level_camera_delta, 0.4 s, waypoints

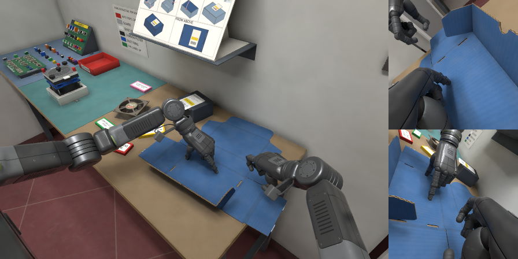R 167 579 452, -14 97 21, -44 -25 86, 30, tips 16 16 107, 16 78 107, 7 43 74, -10 40 67, -22 39 60. L 4 631 565, 4 100 5, -83 1 56, 72, tips 15 13 123, 15 -105 124, 6 -43 75, -10 -40 66, -21 -39 60. Base. Camera 643, -2 64 77, 100 3 0

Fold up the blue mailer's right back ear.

R556550556495521480501t500499500r500500500l500500500 L497520499499500502485t502479505i501514503m500500500r499500500l500500500 B500500500
